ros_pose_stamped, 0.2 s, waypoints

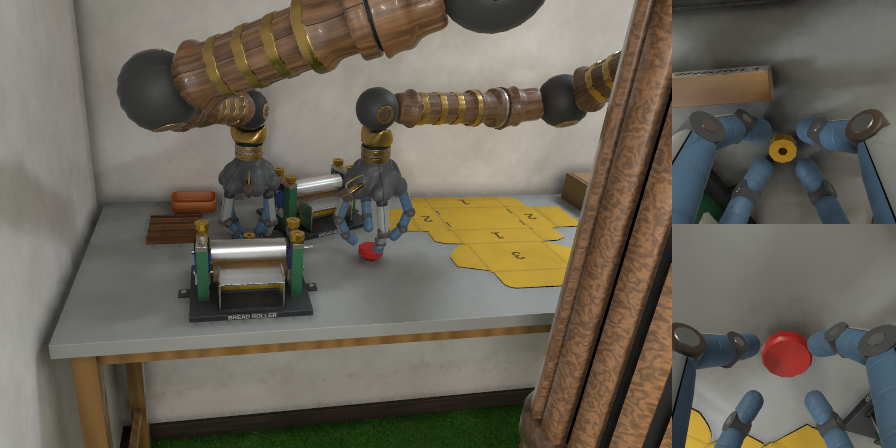R 520 136 59, 7 -10 -99, 98 -17 8, 68, tips 0 -43 179, 44 0 179, 0 44 179, -44 0 179. L 672 373 21, 0 0 -100, -52 85 0, 40, tips 0 30 179, 30 0 179, 0 -30 179, -30 0 179. Base. Camera -489 649 594, 84 -35 -41, -36 -93 6
right_pose: {position: {x: 0.5203, y: 0.1356, z: 0.0593}, orientation: {x: 0.765, y: 0.641, z: -0.008, w: 0.060}}
right_gripper: {position: 0.0676}
right_thumb: {thumb_x: 0.0000, thumb_y: -0.0434, thumb_z: 0.1786}
right_index: {index_x: 0.0436, index_y: -0.0003, index_z: 0.1787}
right_middle: {middle_x: -0.0001, middle_y: 0.0438, middle_z: 0.1787}
right_ring: {ring_x: -0.0439, ring_y: 0.0002, ring_z: 0.1790}
left_pose: {position: {x: 0.6724, y: 0.3727, z: 0.0211}, orientation: {x: -0.271, y: 0.963, z: 0.001, w: 0.000}}
left_gripper: {position: 0.0402}
left_thumb: {thumb_x: 0.0000, thumb_y: 0.0299, thumb_z: 0.1790}
left_index: {index_x: 0.0299, index_y: 0.0000, index_z: 0.1789}
left_middle: {middle_x: -0.0003, middle_y: -0.0299, middle_z: 0.1792}
left_ring: {ring_x: -0.0298, ring_y: 0.0004, ring_z: 0.1786}
base: {forward: 0.0000, left: 0.0000, turn_left: 0.000}

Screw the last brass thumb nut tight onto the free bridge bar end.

right_gripper: {position: 0.0677}
right_thumb: {thumb_x: 0.0000, thumb_y: -0.0436, thumb_z: 0.1786}
right_index: {index_x: 0.0437, index_y: -0.0003, index_z: 0.1786}
right_middle: {middle_x: -0.0001, middle_y: 0.0439, middle_z: 0.1787}
right_ring: {ring_x: -0.0440, ring_y: 0.0002, ring_z: 0.1789}
left_pose: {position: {x: 0.6720, y: 0.3722, z: 0.0177}, orientation: {x: -0.271, y: 0.963, z: 0.001, w: 0.001}}
left_gripper: {position: 0.0404}
left_thumb: {thumb_x: 0.0000, thumb_y: 0.0297, thumb_z: 0.1787}
left_index: {index_x: 0.0298, index_y: -0.0002, index_z: 0.1786}
left_middle: {middle_x: -0.0003, middle_y: -0.0298, middle_z: 0.1792}
left_ring: {ring_x: -0.0301, ring_y: 0.0005, ring_z: 0.1788}
base: {forward: 0.0001, left: 0.0000, turn_left: 0.000}
